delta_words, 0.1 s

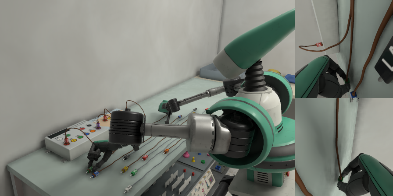R 143 601 1399, 43 57 70, -85 0 53, 1, tips 15 35 124, 16 58 126, 7 44 67, -9 40 59, -21 39 53. L -213 601 830, -44 57 -69, 85 1 -53, 1, tips 15 -35 124, 16 -58 125, 6 -44 69, -9 -40 61, -21 -40 55. Base. Camera 1419, 1 34 94, 100 -2 0

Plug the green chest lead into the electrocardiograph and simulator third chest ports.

R right 21 up 7 near 18 tipaway 0 close 1t501511496i502489496m500500498r500501498l500501499 L right 24 up 7 near 14 tipaway 0 close 1t501489496i502512496m500500498r500500498l500500498 B500500500
